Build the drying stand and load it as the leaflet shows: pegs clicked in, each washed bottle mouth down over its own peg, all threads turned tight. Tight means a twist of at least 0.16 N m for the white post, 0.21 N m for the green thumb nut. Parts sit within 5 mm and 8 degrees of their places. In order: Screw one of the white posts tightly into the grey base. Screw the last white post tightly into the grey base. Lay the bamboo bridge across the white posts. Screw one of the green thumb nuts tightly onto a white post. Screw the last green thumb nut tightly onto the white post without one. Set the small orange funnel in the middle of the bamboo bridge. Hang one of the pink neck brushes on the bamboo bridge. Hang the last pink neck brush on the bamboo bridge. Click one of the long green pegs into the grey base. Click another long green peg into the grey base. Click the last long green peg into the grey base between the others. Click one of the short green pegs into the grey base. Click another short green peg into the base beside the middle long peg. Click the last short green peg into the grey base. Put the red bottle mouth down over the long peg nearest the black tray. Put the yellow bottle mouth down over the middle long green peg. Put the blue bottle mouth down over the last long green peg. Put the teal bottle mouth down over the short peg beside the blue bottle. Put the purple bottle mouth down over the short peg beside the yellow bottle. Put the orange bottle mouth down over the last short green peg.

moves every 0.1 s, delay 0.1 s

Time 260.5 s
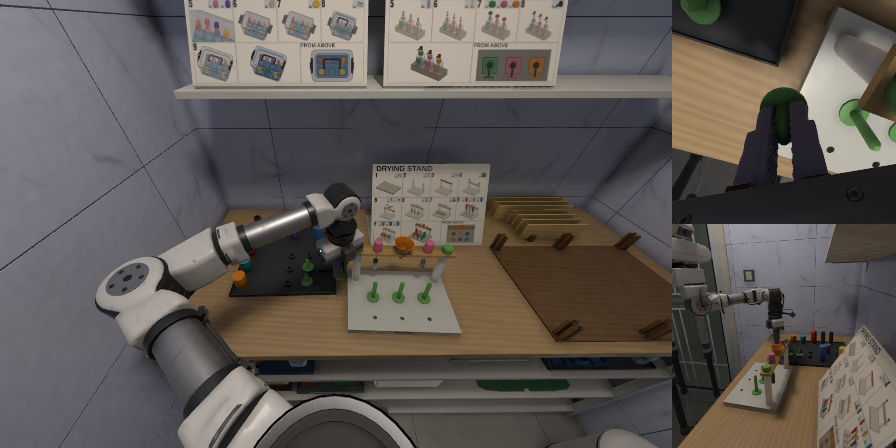C541 R507630344499600500586501550011e429579301

R541507468500512500500
R544508472500513500500
R547508478499513500500
R549507485499513499500e538506533
R550507491500514499500e541506532
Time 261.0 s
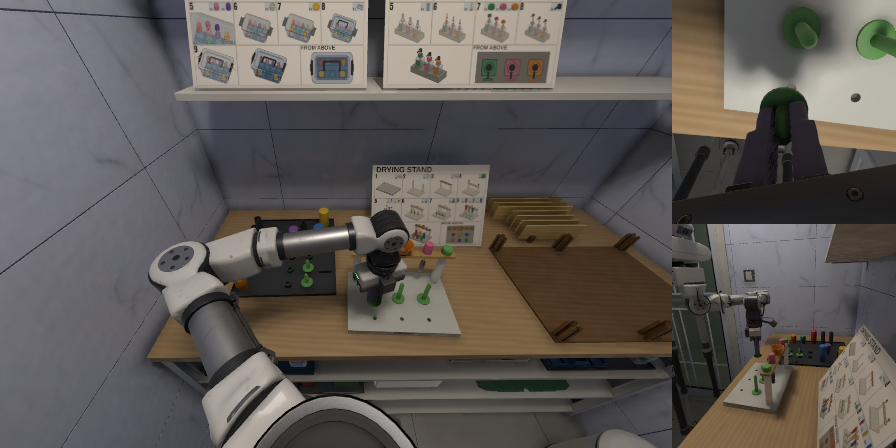C541 R531635329499600499596501528011e445582316

R551508495500514500500e545505531
R551509498500513500500
R549510499501513499500
R541512499501511499500
R532514500500508500500
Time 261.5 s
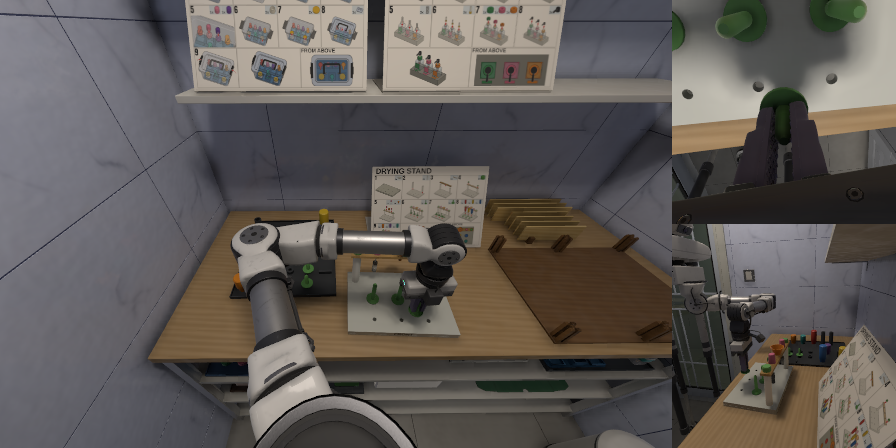C541 R558641327499600499600501503011e470585330

R519515501500505500500
R509514500
R503508500
hold
hold
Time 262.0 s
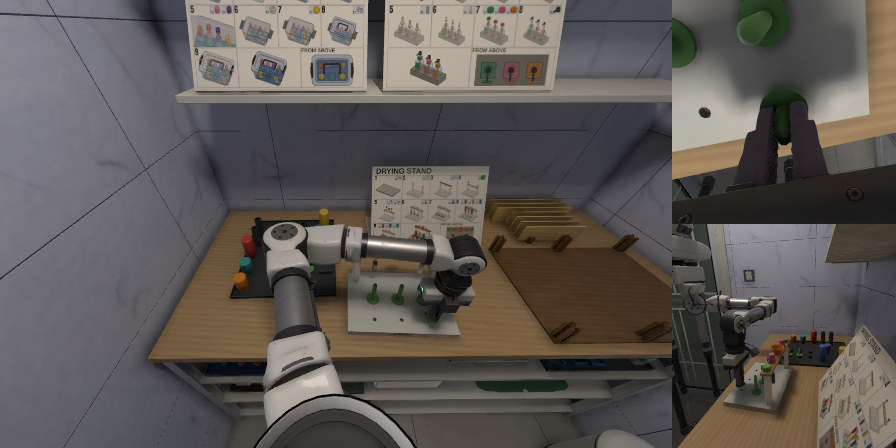C541 R565647327499600500600501497011e475588332

hold
R499501500
R499503500
R499505500
R500506500
R500506500
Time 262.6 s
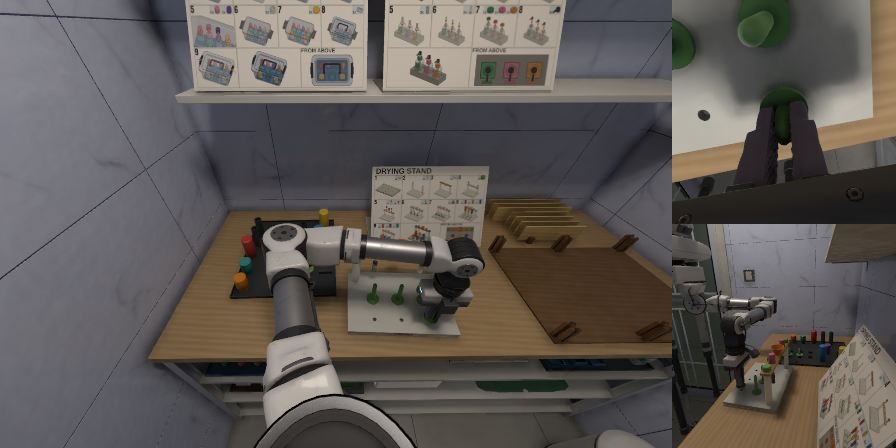C541 R565649327499600499600501497011e475589332

R500505500
R500505500
R500505500
R500505500
R499506500
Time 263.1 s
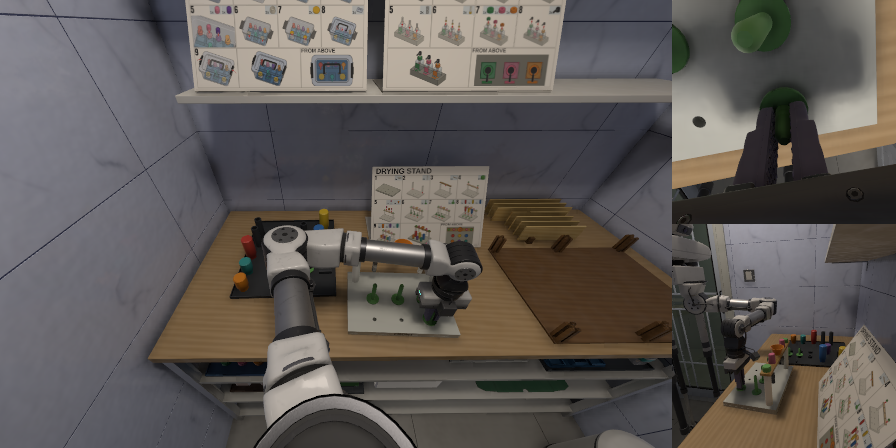C541 R565652327499600500600501497011e475590332

R499508500
R499508500
R500509500
R500510500
R499509500
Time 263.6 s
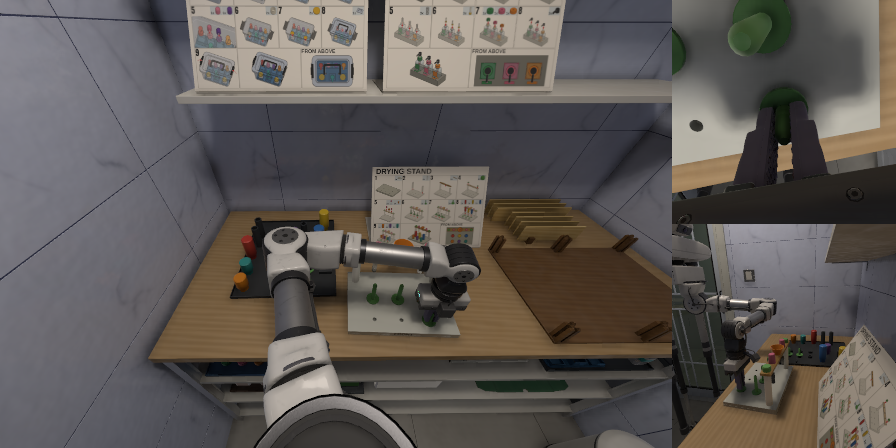C541 R565654327499600500600501497011e475591332

hold
hold
R499503500
R499500500
R499499500
R499499500500500500500
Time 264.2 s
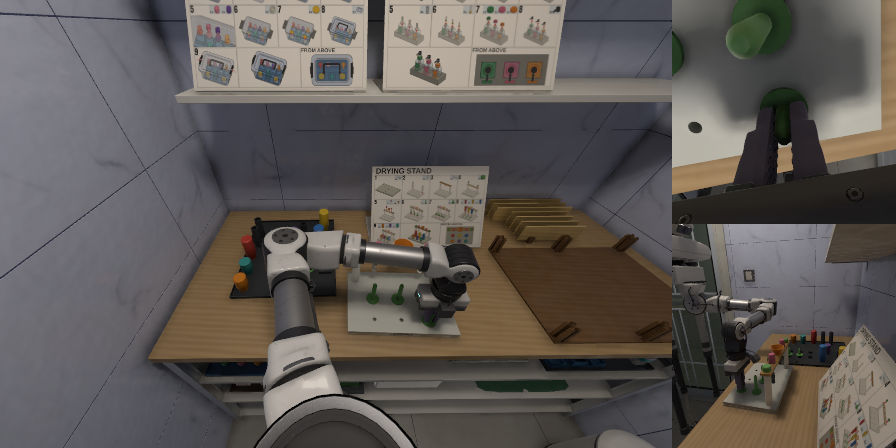C541 R565653327500600499600500497011e475590331

hold
hold
R500500500
hold
hold
hold
R500500500500500500515
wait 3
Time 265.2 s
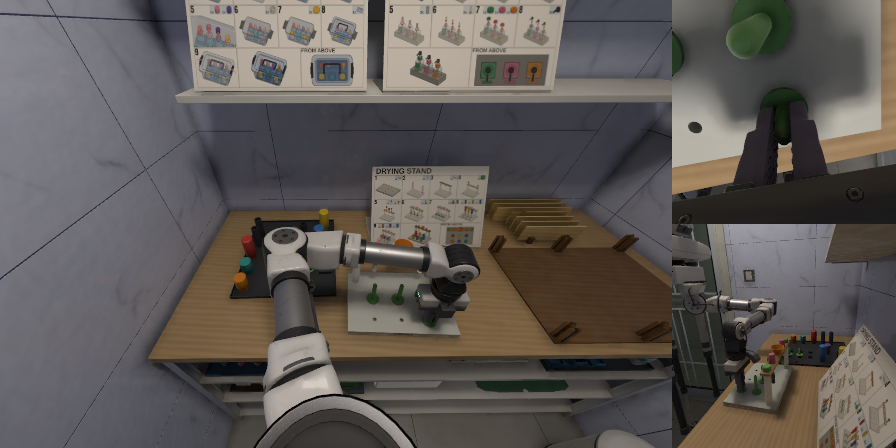C541 R565653327500600499600500497017e475591331

hold
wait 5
R500500499
hold
hold
R500489500
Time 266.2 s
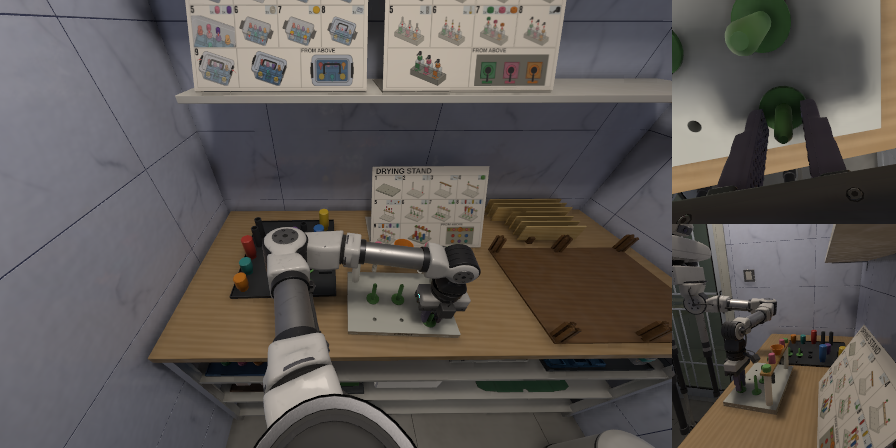C541 R565653327500600499600500497026e475591331

R499477501
R496465502
R490457503500498500500
R477460507500494500500
R465470511500491500500
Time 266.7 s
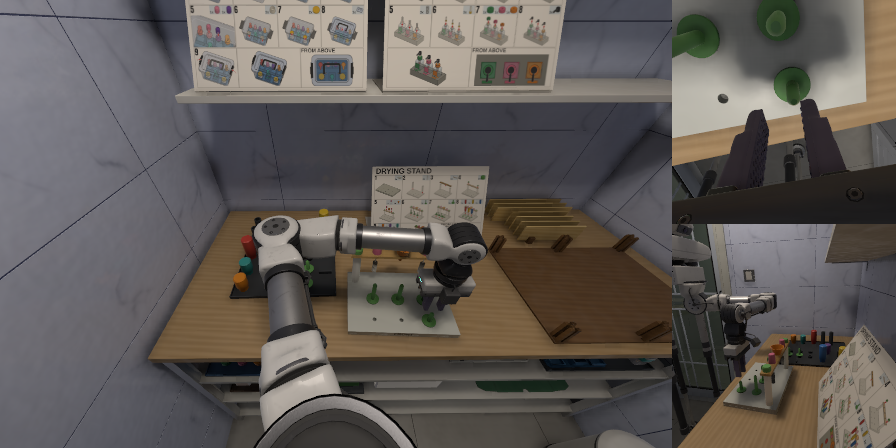C541 R560635329500600500600500501026e469581330

R456484514499489500500e460497482
R452495515499488500500
R451501516500488500500
R450503516500488501503
R450503516500487501500
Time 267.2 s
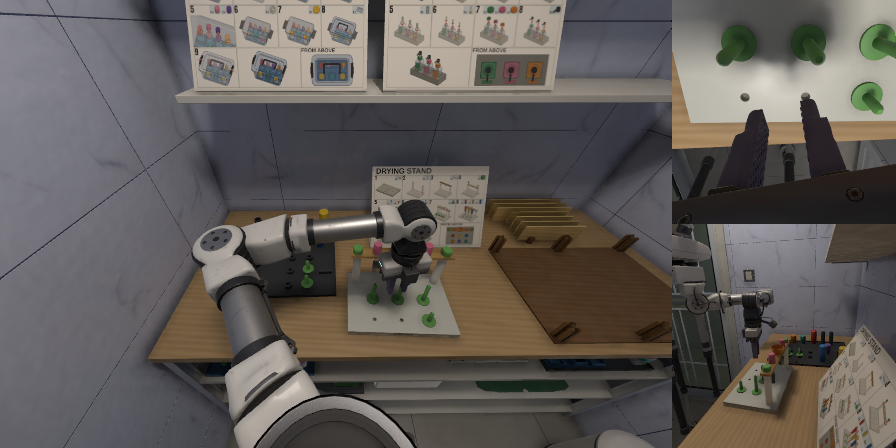C541 R534631337500600499597500523026e446580318

R450503517500487501500
R451504518500488500500
R451504519500488500500
R452505520500488501500
R453506523500489501500
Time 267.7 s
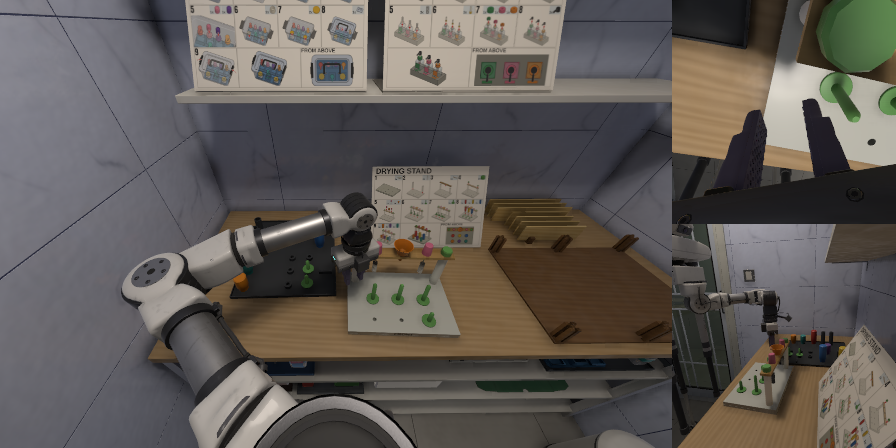C541 R508633347500600499589500545029e430581302

R455507526500490501500
R457507528501490500500
R460509531501491500500e494508491
R463510533500492501500e499510498
R471510532500494501500e503507504
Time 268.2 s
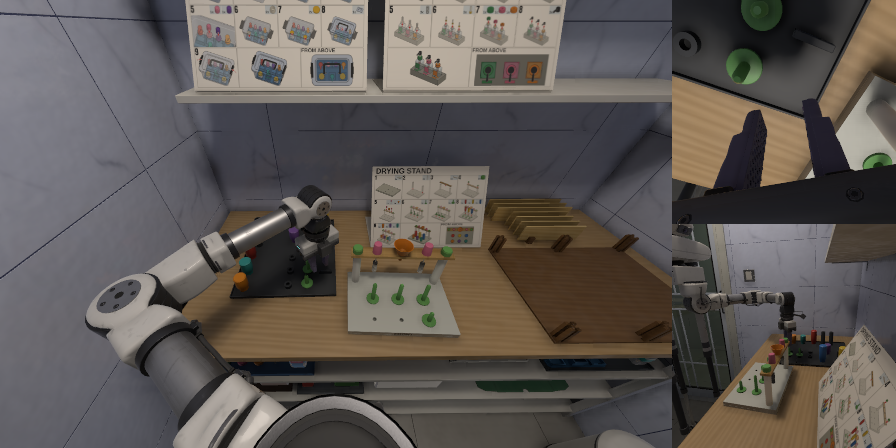C541 R485638363500600499580500560029e425585296

R479509528500495501500e504502506
R486508522
R492504515501499500500
R497502508
hold
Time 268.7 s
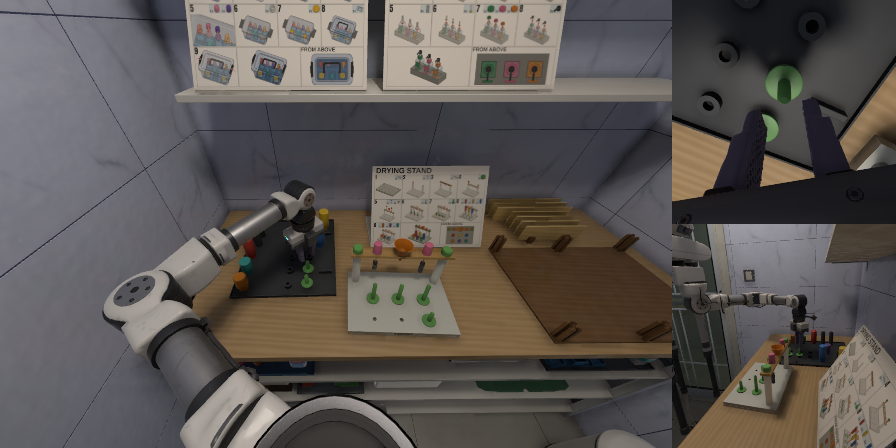C541 R478641373500600499577500564029e427585299

R500500500
hold
R500501500
R500508500
R500517500
R499523500
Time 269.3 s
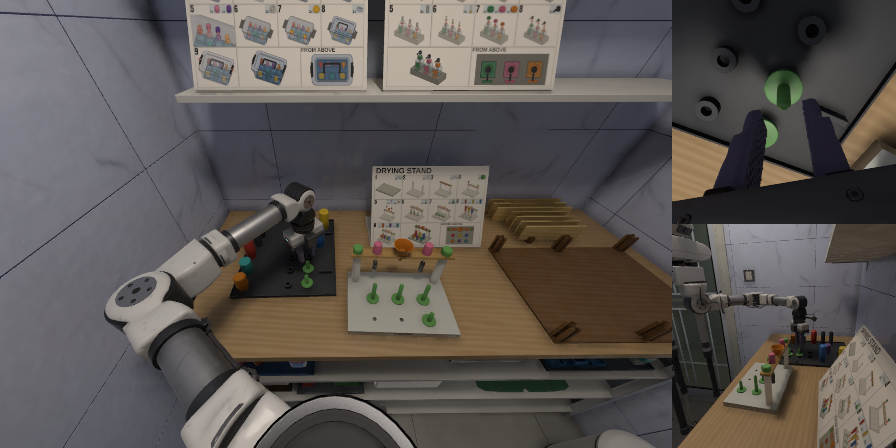C541 R478645373500600500577500564029e427587298

R500525500
R500521500
R500515500
R500507500
hold
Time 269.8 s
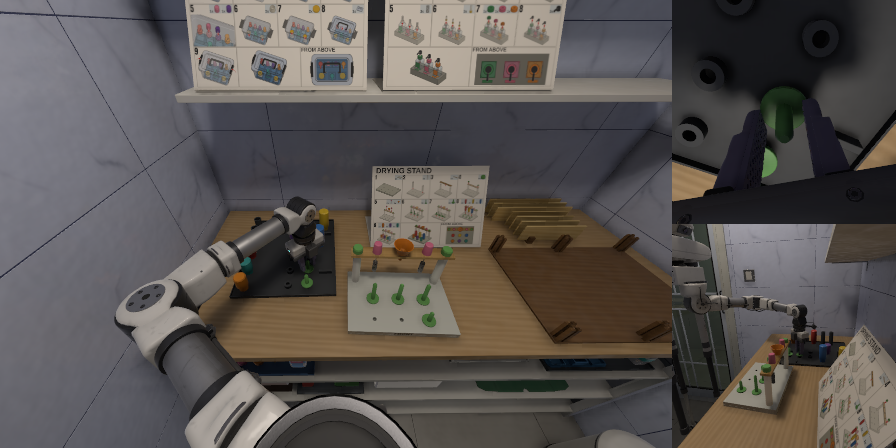C541 R478654373500600499577500564029e428591298

hold
R500500500500499500471
hold
hold
hold
hold
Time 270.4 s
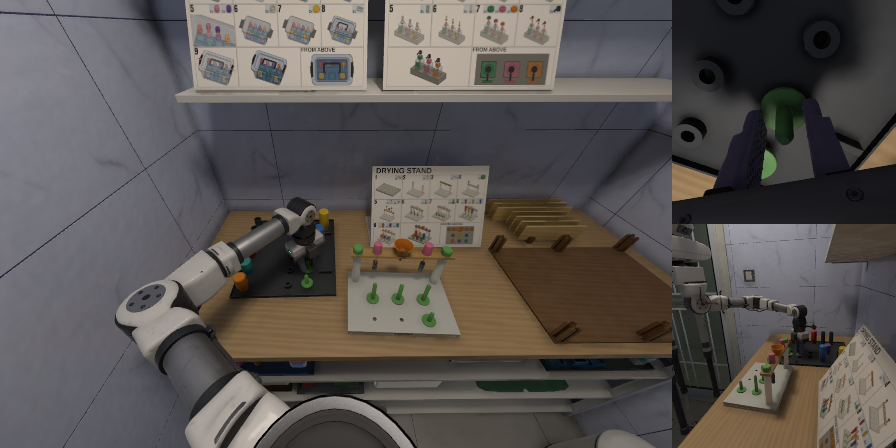C541 R478654373500600500576500565025e428591298

hold
hold
hold
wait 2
R500488500
R501476499500501500500
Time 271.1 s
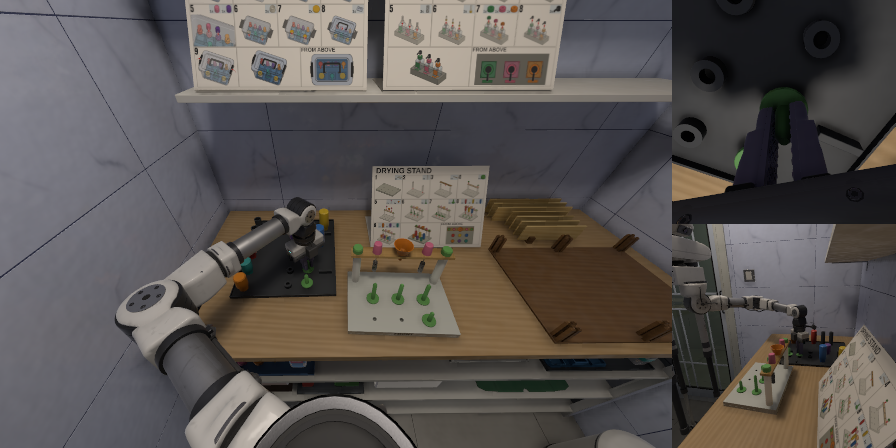C541 R478652373500600500576500565011e428590298

R508467490500503500500
R517465480499506500500
R527472470499508500500e496490495
R533481463500510500500e498495497
R536486460500511500500e498496497
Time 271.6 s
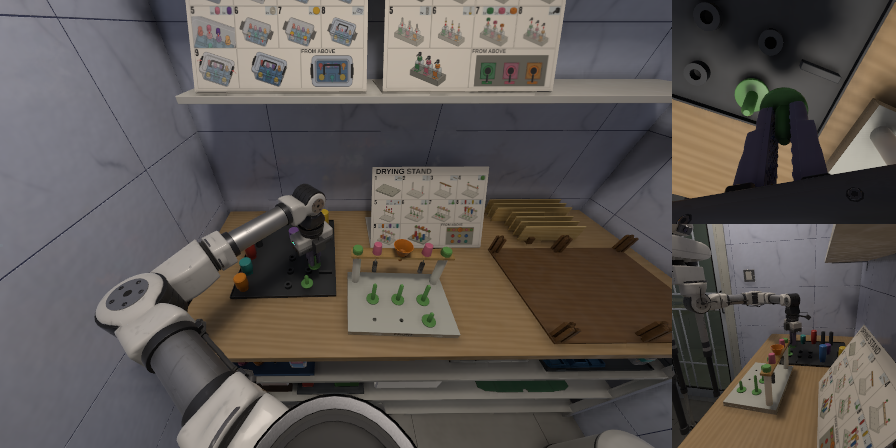C541 R488637361500600500583500555011e426584296

R536488460499512500500
R539489461499512500500
R541493462499513500500
R544495466500514499500
R546499469500514499500
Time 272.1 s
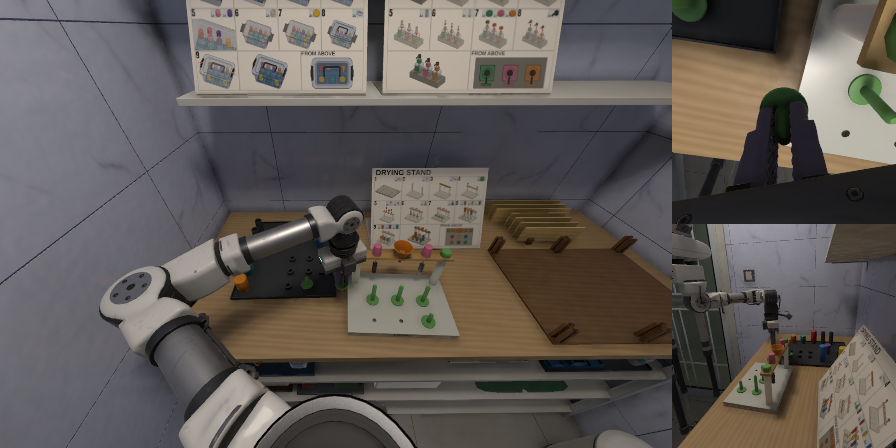C541 R510634340499600500594500534011e429583301

R549505474499514500500
R550510479499515500500
R551515484500515500500
R549518488500514499500e540510532
R542520491500512499500e537513526
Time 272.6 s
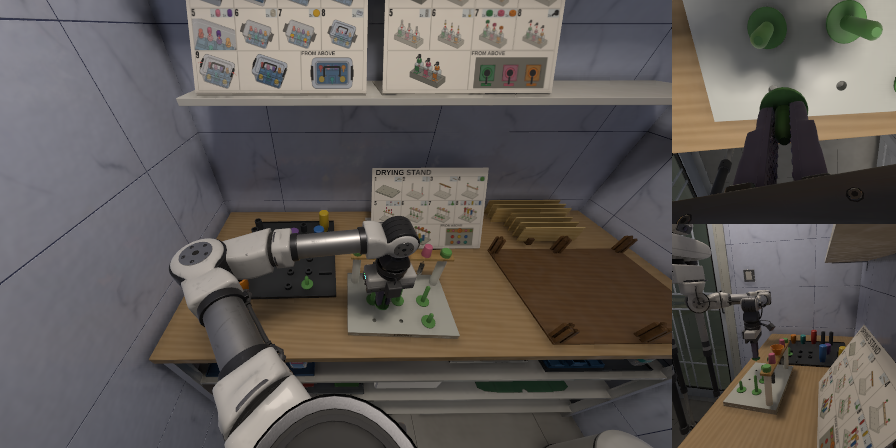C541 R536639330499600500600501507011e447584318

R533521493500510499500e528513518
R520519496500506500500e519509511
R509516498500503500500e508508504
R503509499
hold
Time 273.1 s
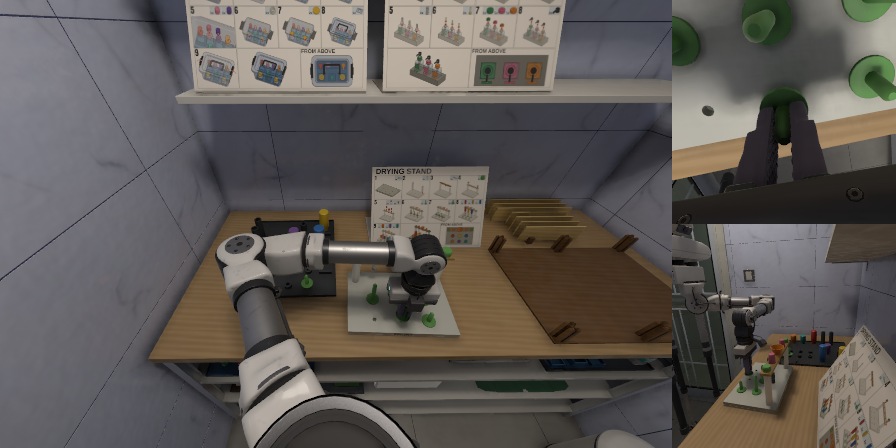C541 R546648327499600500600501496011e456589324

hold
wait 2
R500500500
R500502500
R500505501
R500506501
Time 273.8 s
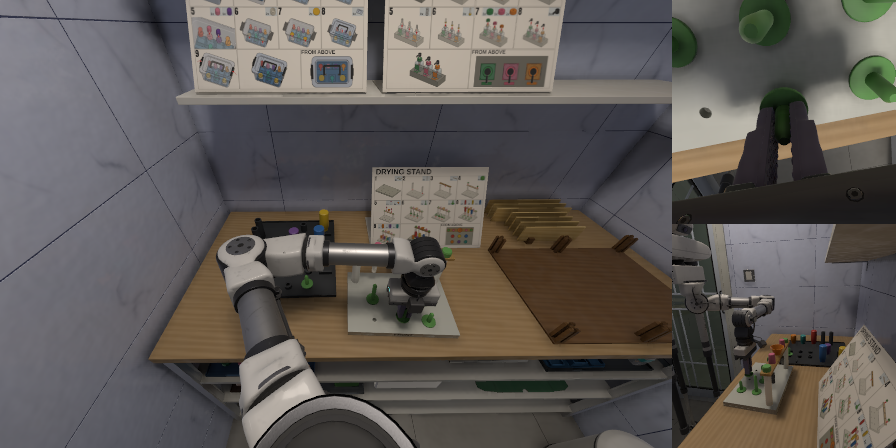C541 R546649327499600500600501496011e456589324

R500506500
R500506500
R500505500
R500505500
R500505500
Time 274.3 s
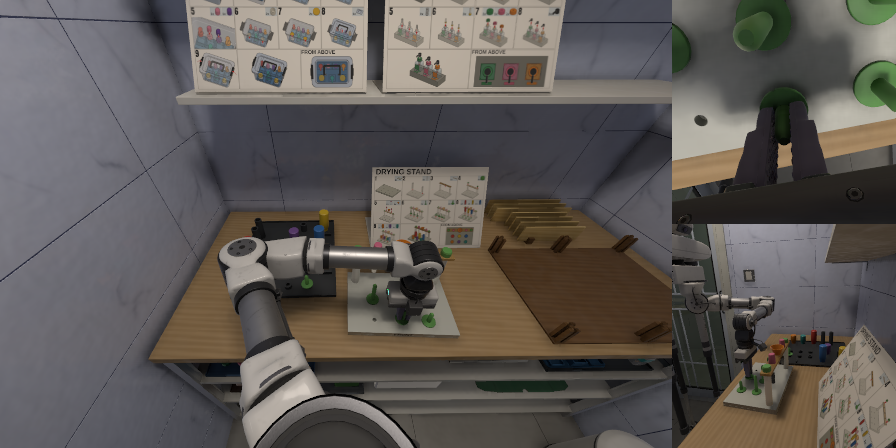C541 R546652328499600500600501496011e456591324

R500506500500500500500
R500507500
R500507500
R500508500
R500509500
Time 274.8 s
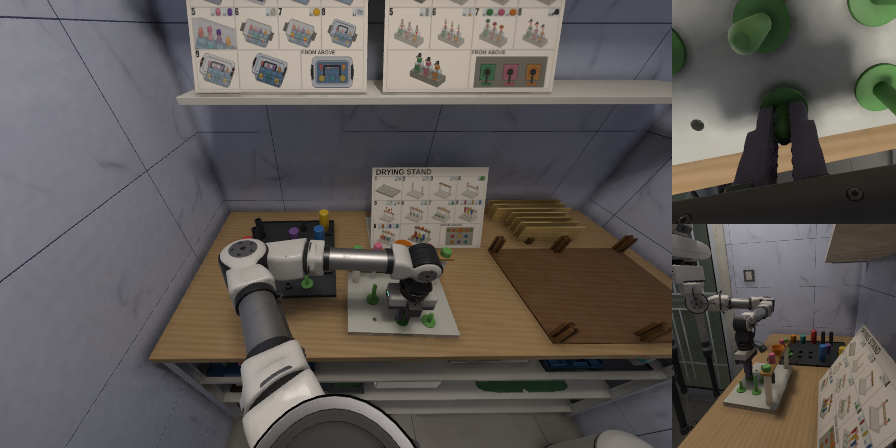C541 R547653328500600500600500496011e457591324

R500510500
hold
hold
R500503500
R500500500
R500499500
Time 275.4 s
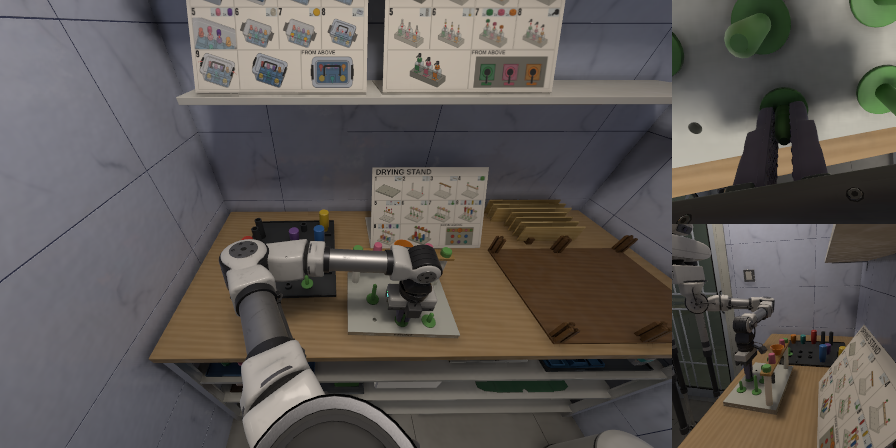C541 R546654328499600500600500496011e456592324

hold
hold
R500499500500500500515
hold
hold
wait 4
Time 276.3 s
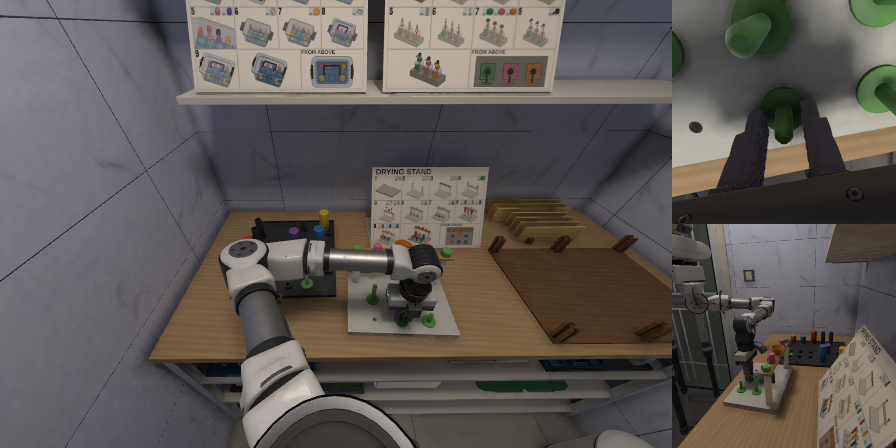C541 R546654328499600500600500496026e456591324

hold
R499490500
R498478500
R492467500500498500500e492486497
R484460500500496500500e484485492
R472462500500494500500
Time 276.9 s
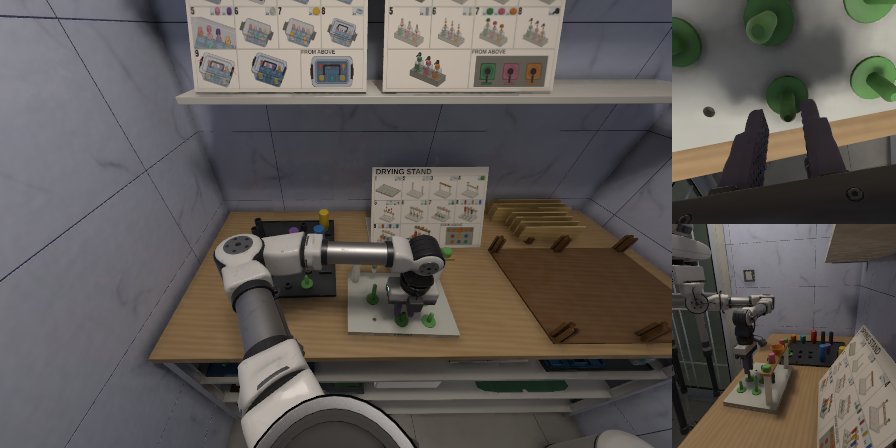C541 R544642328500600500600500498026e453585322

R462469501500492500503
R455479502499490500500
R451487504499489500500
R450494510500488500500
R451500515500489501500
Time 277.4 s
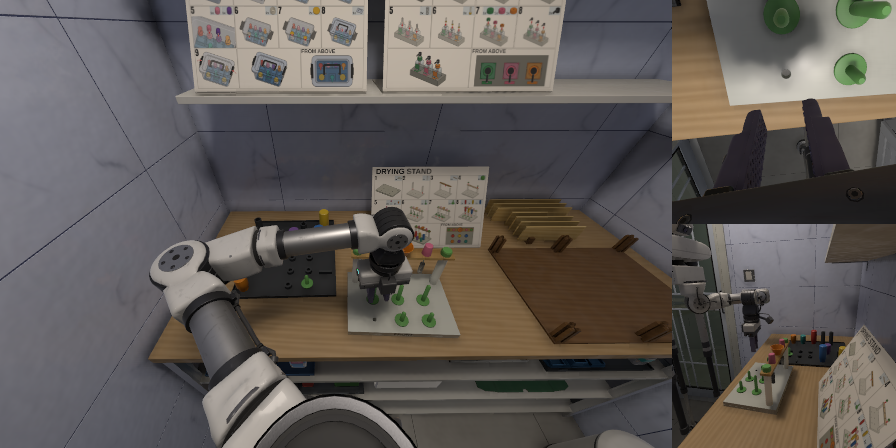C541 R521630329500600500599500516029e432581305

R454505521500489501500
R456508525500489500500e480508472
R458511528500490500500
R459513529500491501500
R461514530500491501500
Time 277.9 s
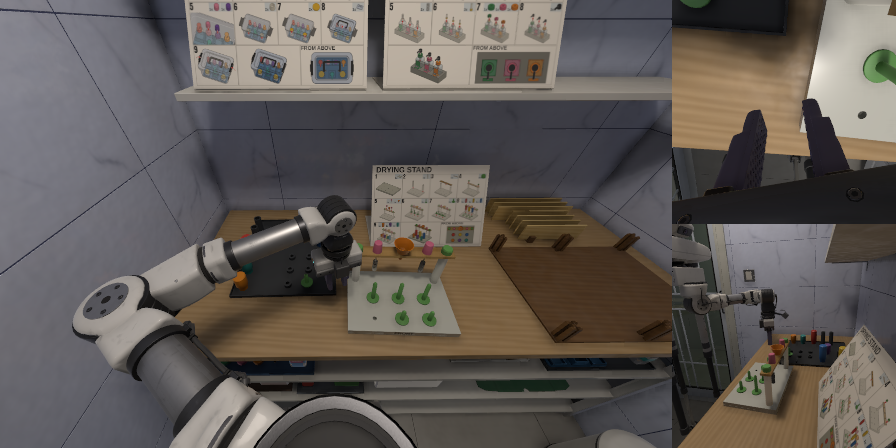C541 R497632342500600500594500535029e422582291

R464515530500491500500
R470514528500492500500
R475512524500494501500
R482509517500496501500
R488506511501497500500
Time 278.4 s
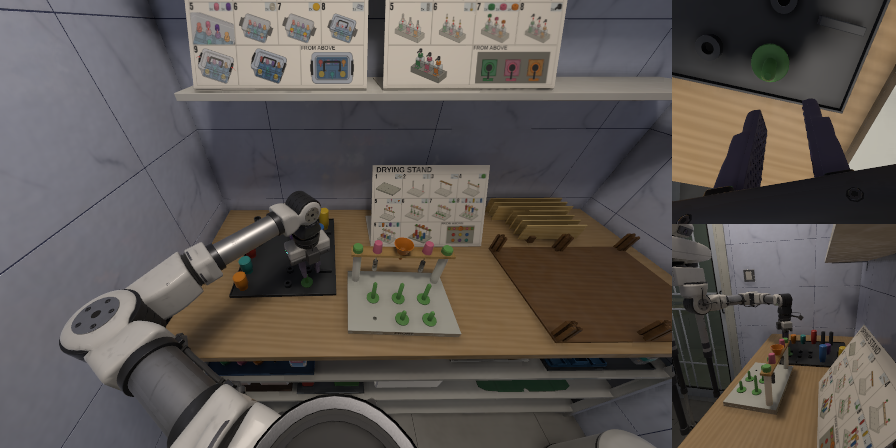C541 R480639357500600498588501548029e421585289

R494503506501498500500
hold
R500500500
hold
R500501500
R500508500
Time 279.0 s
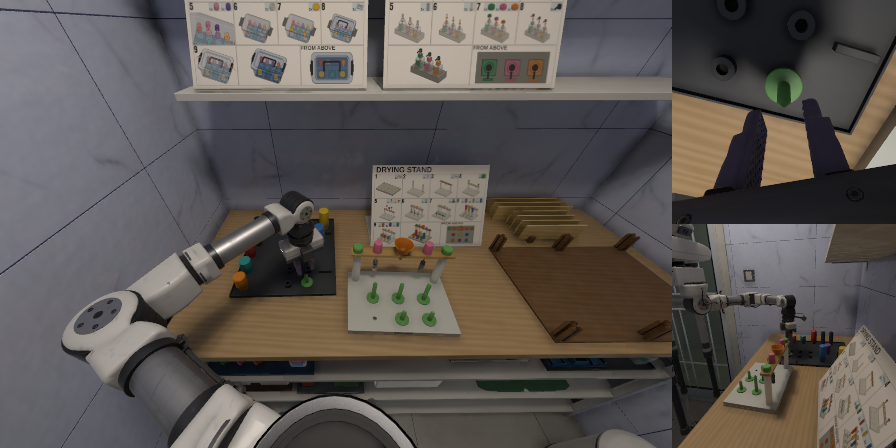C541 R478640359500600499587500550029e421585289

R500516501
R500523501
R500525500
R500520500
R499514500
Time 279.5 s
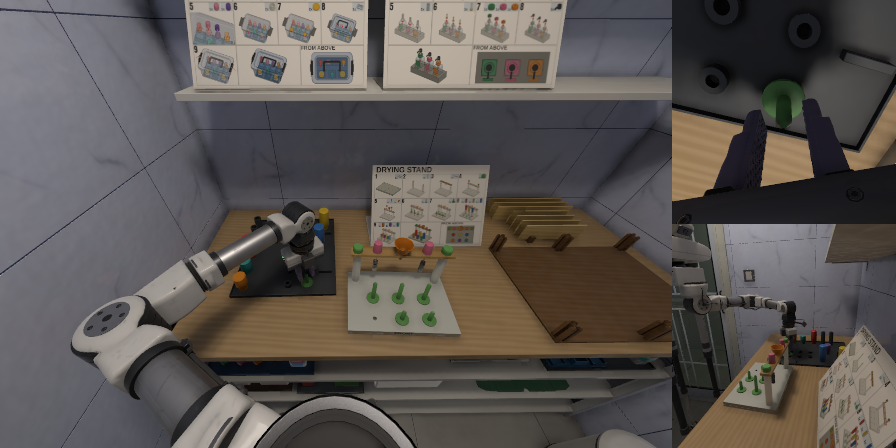C541 R478650359500600499587500550029e422590289

hold
R500502500
hold
R500500500500500500471
hold
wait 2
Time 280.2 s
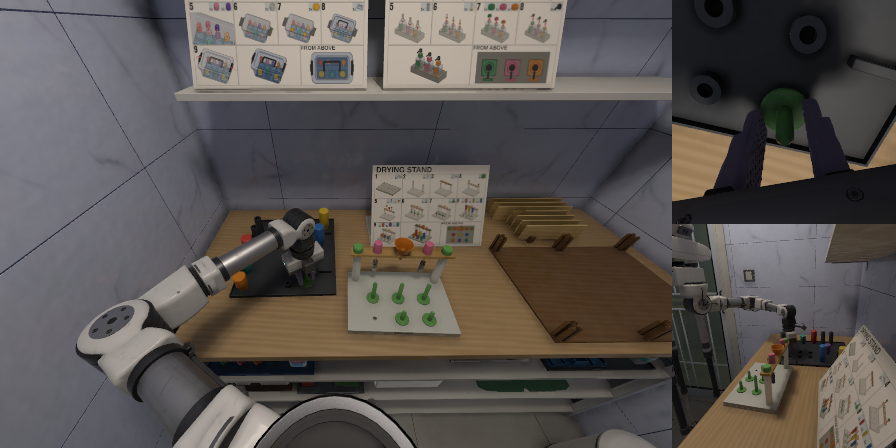C541 R478653359500600499587500550028e422591289

hold
hold
hold
hold
R500490500
R501479498
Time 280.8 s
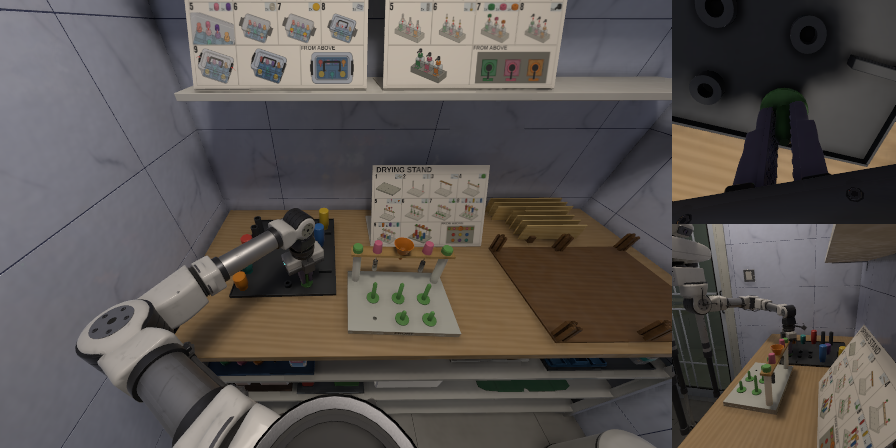C541 R478652359500600499587500550011e422590289

R506471488500501500500
R511469476500502500500
R518476467500504500500e494493489
R525486462499507500500
R535495465499510500500
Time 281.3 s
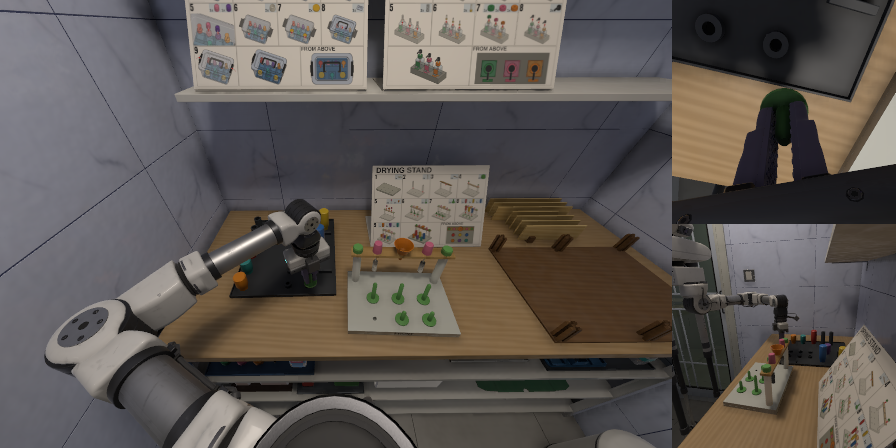C541 R485639346500600500590500544011e419586285

R543502472499513500500
R547506477499516500500
R548508481500516500500
R548510484500516500500
R548511486500516499500e525508534
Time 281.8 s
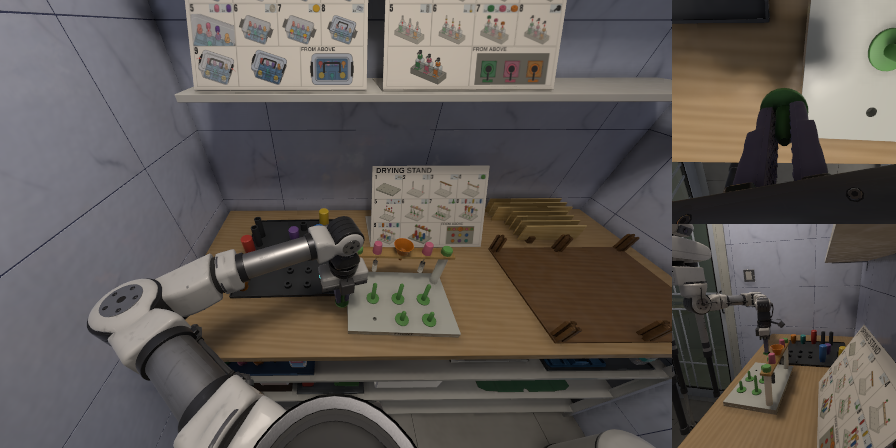C541 R510642333499600500598501518011e427586299

R543510488500515499500e526509531
R535509490500512500500e523507526
R525506493500509500500
R517504496500506499500
R508502498500503499500
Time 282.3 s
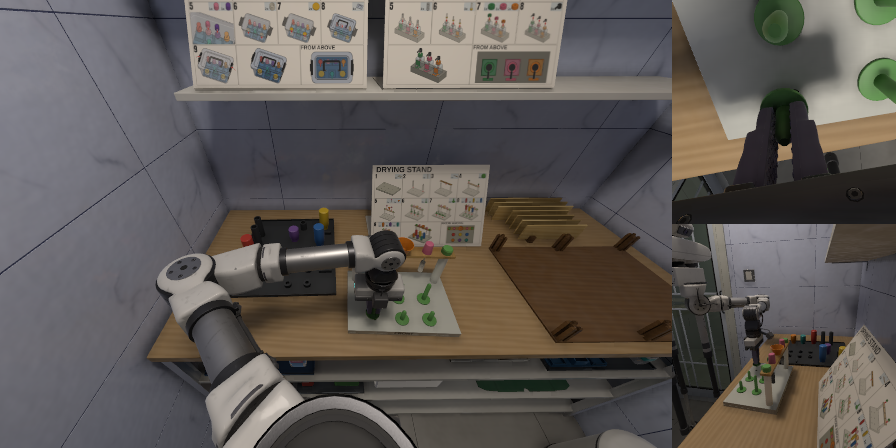C541 R527645328499600500600501497011e439588311

hold
R500500500
hold
hold
R500502501
R500504501
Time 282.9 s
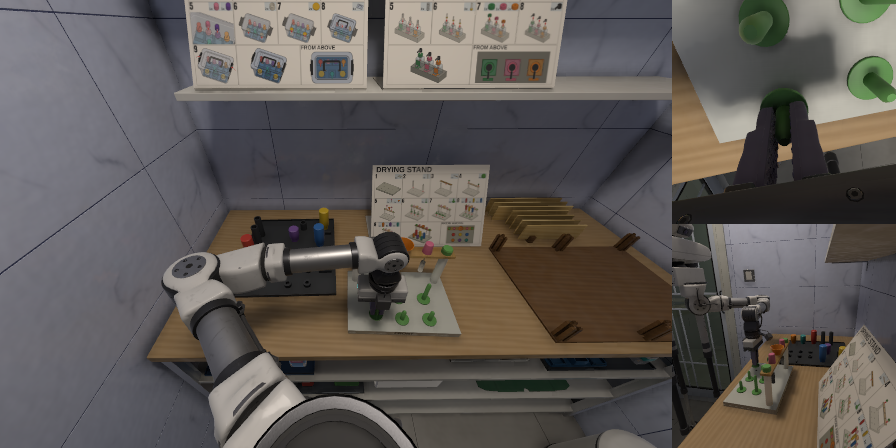C541 R528646328500600500600500497011e439589311

R500506500
R500506500
R500506501
R500505501
R500505500
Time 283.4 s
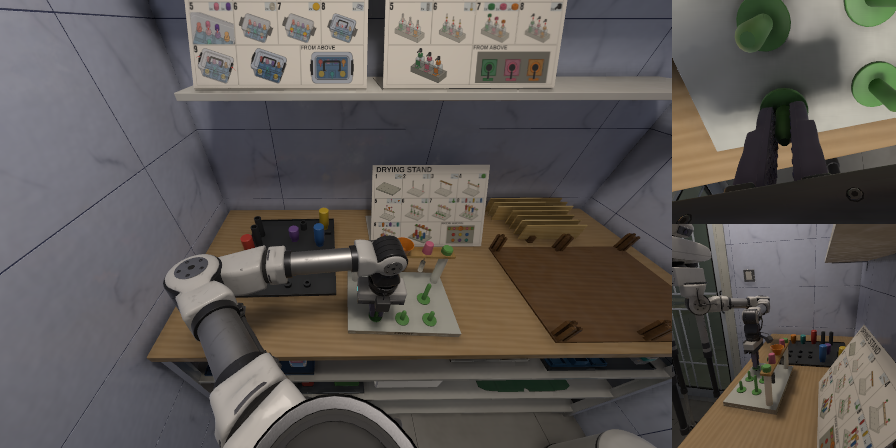C541 R528649329500600500600500497011e439590311

R500505500
R500506500
R500507500
R500507500
R500508500
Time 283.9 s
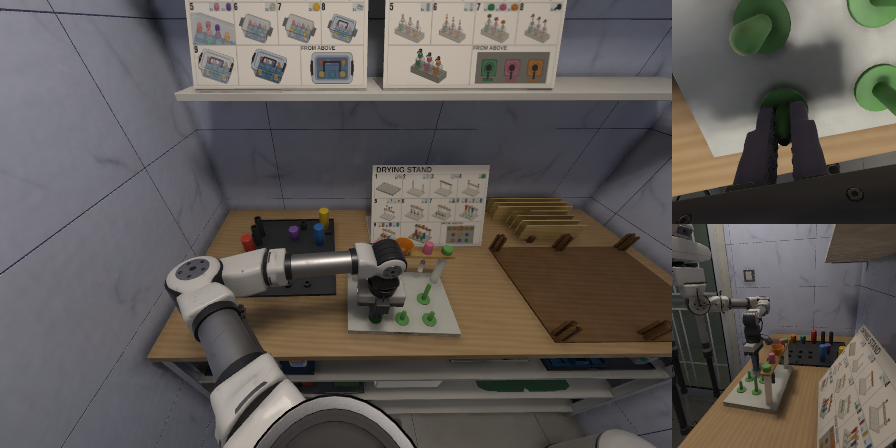C541 R528651329500600500600500497011e439591311

R500509500
R500510500
hold
hold
R500503500
R500500500
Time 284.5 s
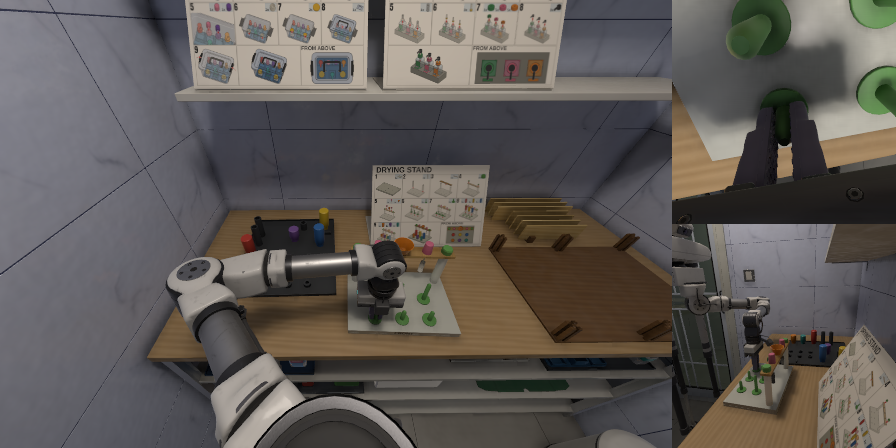C541 R528652329500600500600500497011e439591311

R500499500
hold
hold
R500499500500500500515
hold
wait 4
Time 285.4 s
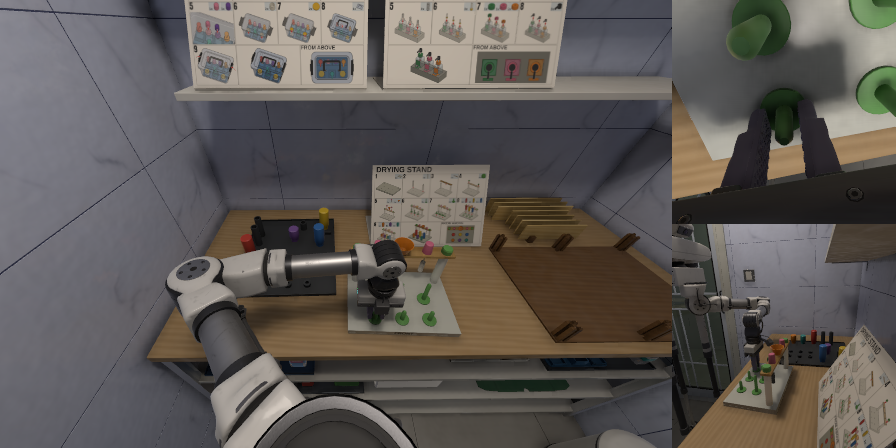C541 R528652328500600500600500497026e439591311

hold
hold
R500489500
R498476502
R491465506500499500500e495486496
R482461511500497500504
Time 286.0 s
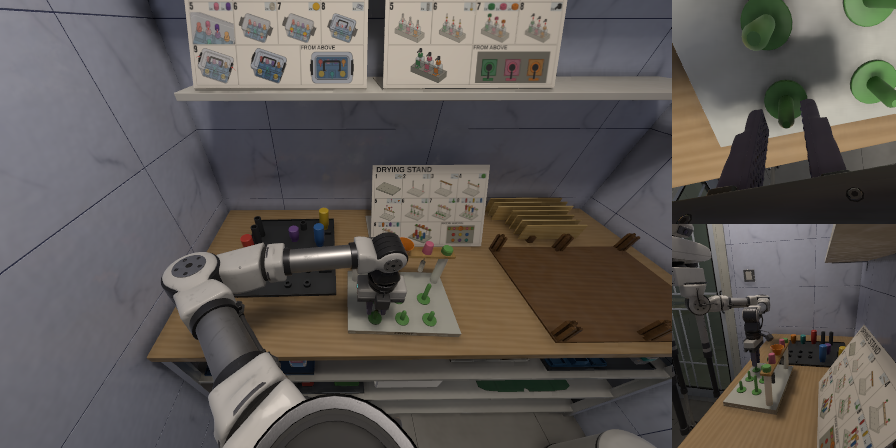C541 R526642330500600500600500497026e438587310

R470467518500495500500
R460478523500494501506
R455488526500493500500
R454493528500493500505
R453495528500493500500
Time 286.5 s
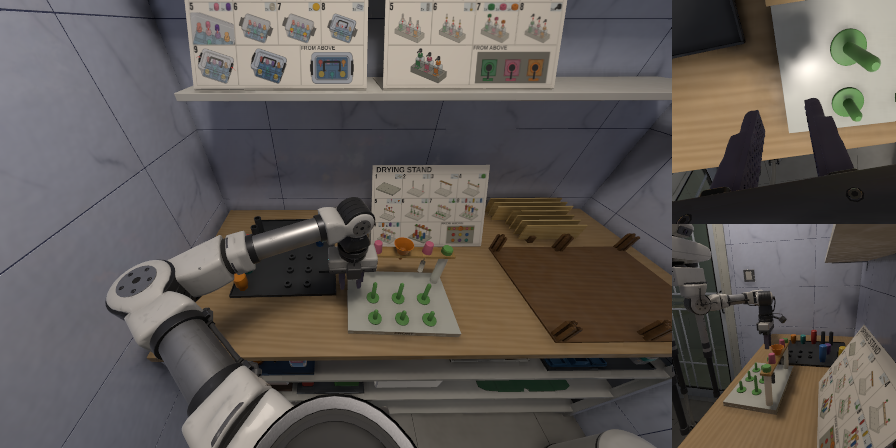C541 R505631342500600500600500509035e427581298

R453496527500493501503
R453497527500493501500e489500484
R453497528500492500500e492501487
R454496528500492500500e494500490
R454496528501493501505
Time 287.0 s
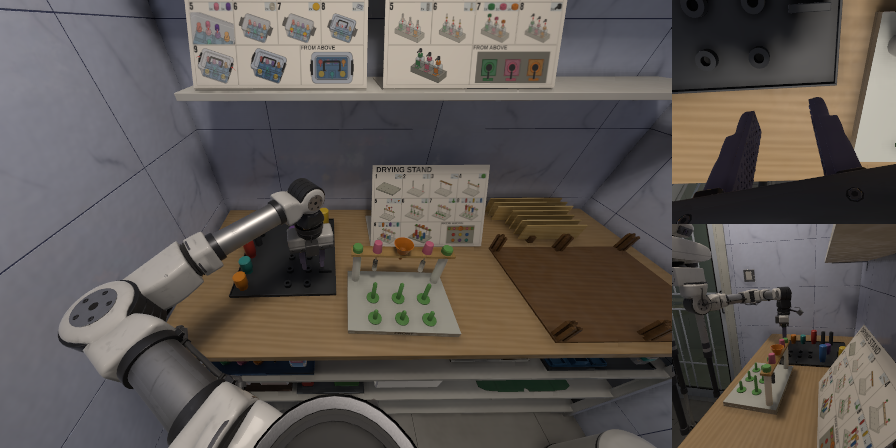C541 R480629357500600499597500523038e422581290

R453496528501493501500
R453496527500493501503
R453496527500493501500
R454496528501493501503
R454496528501492500500
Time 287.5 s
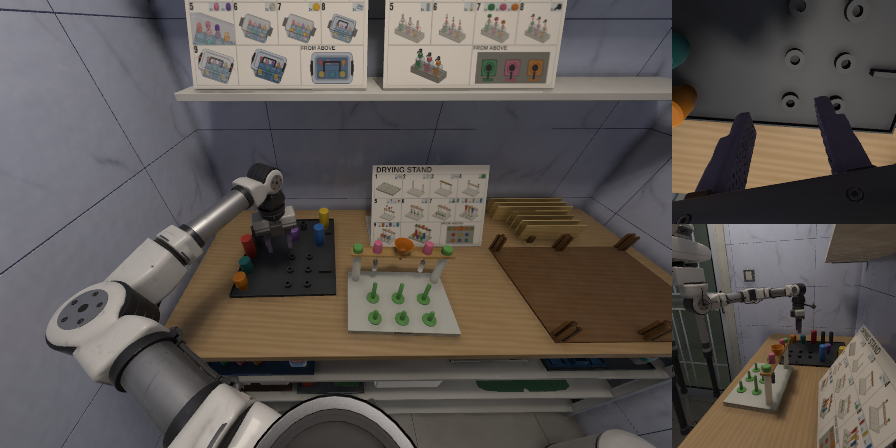C541 R454627373500600499594500535049e422579290

R454496528500492500500
R454497528500493501500
R455498527501493501504
R461503524501494501500
R469507519500495501500
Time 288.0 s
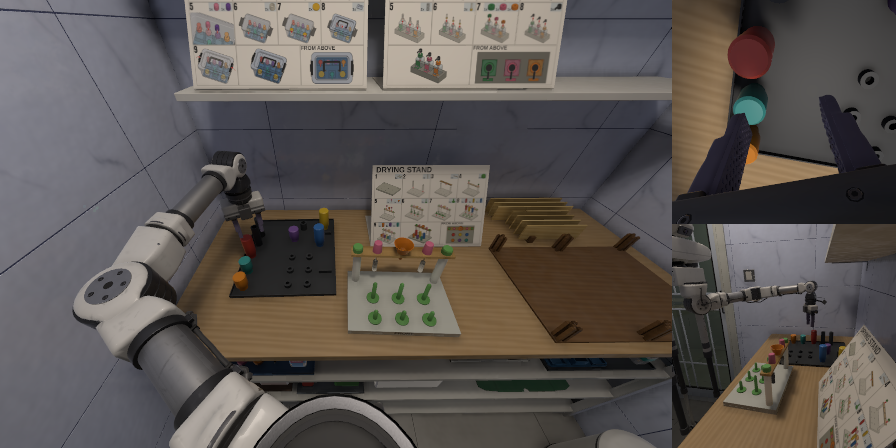C541 R430626387501600499588500548053e427577298

R481511513
R491513507501499501500
R497509503
hold
hold
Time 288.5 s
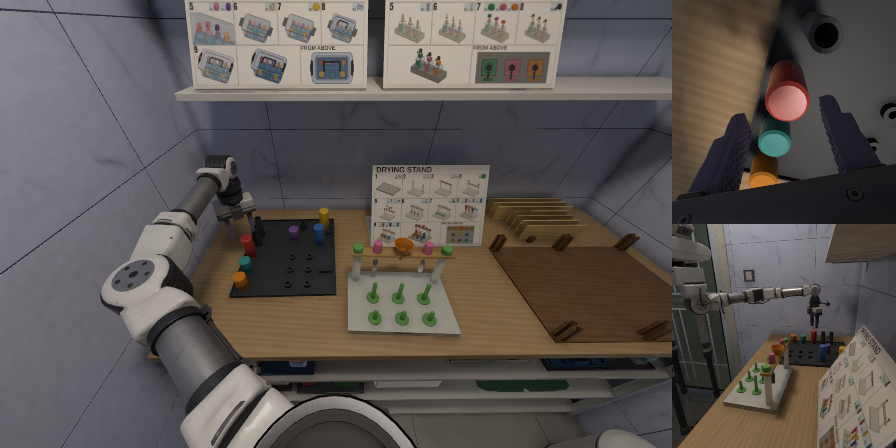C541 R424631390500600499587501550053e429578301

hold
R501508500
R502517501
R502524501
R502525500500500499500
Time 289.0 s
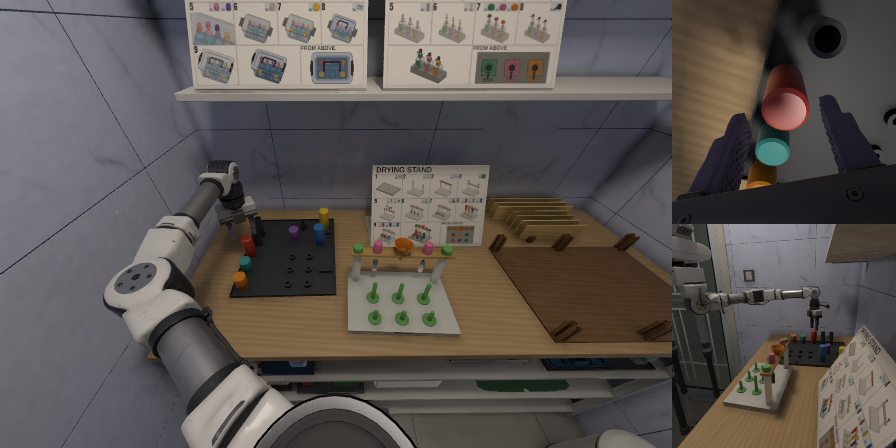C541 R425637391500600499587501550053e429581301

R501521500
R500514500
R500507500
hold
hold
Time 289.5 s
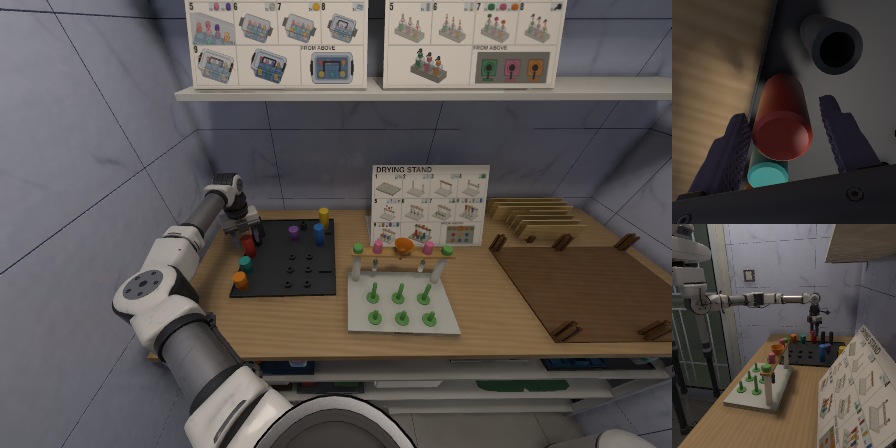C541 R425644391501600499587500550053e429585301

R500500500500500500475
hold
hold
hold
hold
hold
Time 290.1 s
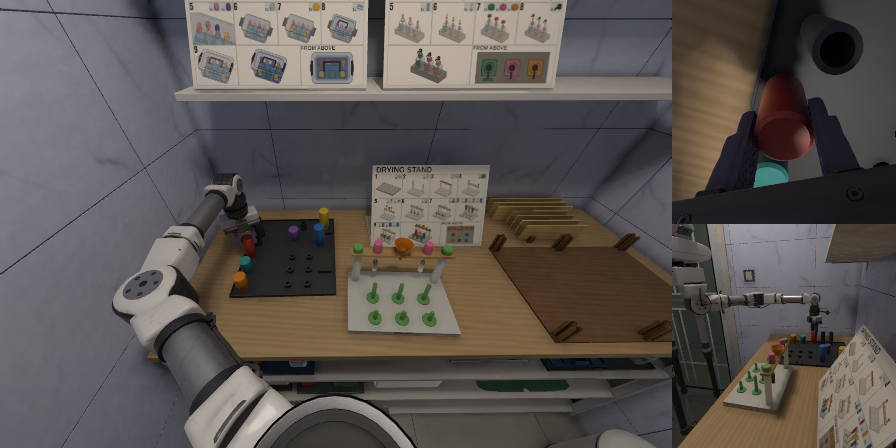C541 R425644391501600499587500550037e429585301

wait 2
R502489499
R506478496500502500500
R520478486500507500500e490493486
R535484475500511500500e485500479
R543488470500514500500e485499478
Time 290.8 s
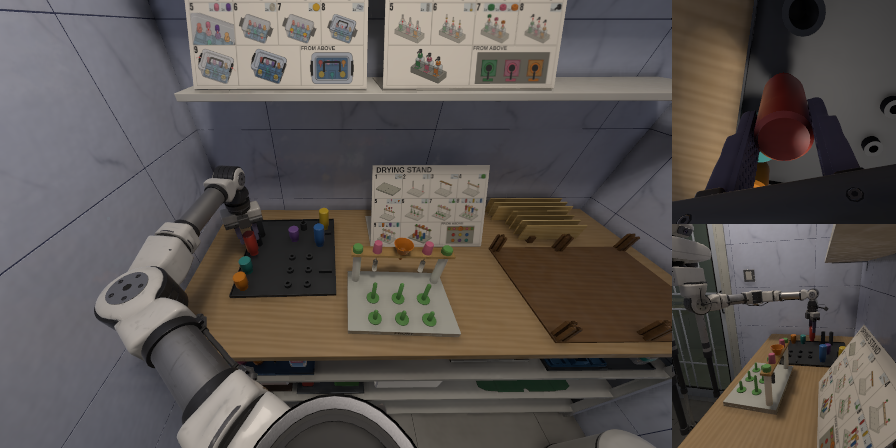C541 R434636385500600500591500542037e425583295

R545489469499515500500e488497480
R546490469499515499500
R546489469499515499500
R546489470499515499500
R547489471499515499500
